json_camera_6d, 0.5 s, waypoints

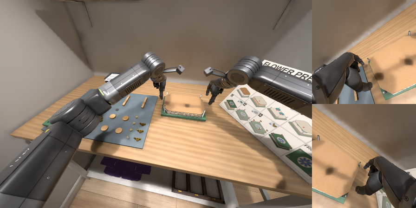R 280 -33 550, -7 75 66, 18 -64 74, 43, tips 15 7 125, 15 86 126, 6 44 74, -10 41 66, -21 39 60. L 37 -62 585, 7 76 64, -18 64 -75, 43, tips 15 -7 124, 15 -86 125, 6 -44 74, -10 -40 66, -22 -39 60. Base. Head 0 30. Camera 434, 0 -76 -65
{"right": {"position": [0.280, -0.033, 0.550], "rotation": [-0.981, -0.171, 0.093, 0.183, -0.643, 0.744], "gripper": 0.043, "thumb": [0.015, 0.007, 0.125], "index": [0.015, 0.086, 0.126], "middle": [0.006, 0.044, 0.074], "ring": [-0.010, 0.041, 0.066], "little": [-0.021, 0.039, 0.060]}, "left": {"position": [0.037, -0.062, 0.585], "rotation": [0.981, 0.060, -0.185, -0.180, 0.641, -0.746], "gripper": 0.043, "thumb": [0.015, -0.007, 0.124], "index": [0.015, -0.086, 0.125], "middle": [0.006, -0.044, 0.074], "ring": [-0.010, -0.040, 0.066], "little": [-0.022, -0.039, 0.060]}, "base": [0.000, 0.000, 0.000], "head": [0.001, 0.517]}

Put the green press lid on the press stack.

{"right": {"position": [0.280, -0.034, 0.551], "rotation": [-0.981, -0.170, 0.094, 0.183, -0.643, 0.743], "gripper": 0.043, "thumb": [0.015, 0.007, 0.125], "index": [0.015, 0.086, 0.126], "middle": [0.006, 0.044, 0.074], "ring": [-0.010, 0.041, 0.065], "little": [-0.021, 0.039, 0.059]}, "left": {"position": [0.037, -0.062, 0.586], "rotation": [0.981, 0.059, -0.185, -0.180, 0.641, -0.746], "gripper": 0.043, "thumb": [0.015, -0.007, 0.124], "index": [0.015, -0.086, 0.125], "middle": [0.006, -0.044, 0.074], "ring": [-0.010, -0.040, 0.066], "little": [-0.021, -0.039, 0.059]}, "base": [-0.010, 0.054, 0.065], "head": [0.001, 0.517]}
